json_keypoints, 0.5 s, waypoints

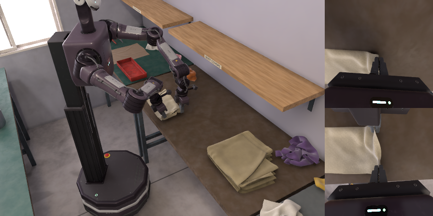R 414 -40 42, 25 19 -95, 50 -86 -4, 2. L 519 23 30, -5 2 -100, 38 -92 -4, 2. Base. Camera 551 -1492 1176, -8 80 -59, 100 5 -7
{"right": {"points": [383.5, -61.9, 155.6, 408.1, -30.0, 42.0, 419.2, -49.1, 41.2]}, "left": {"points": [524.6, 20.1, 150.3, 522.9, 12.1, 30.0, 514.4, 32.9, 30.9]}, "base": [0.0, 0.0, 0.000]}

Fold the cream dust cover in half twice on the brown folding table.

{"right": {"points": [383.7, -61.9, 155.4, 408.8, -30.9, 41.7, 418.8, -48.1, 41.0]}, "left": {"points": [523.4, 33.2, 163.7, 522.1, 21.1, 43.9, 512.8, 38.9, 43.9]}, "base": [-0.1, 0.1, 0.000]}
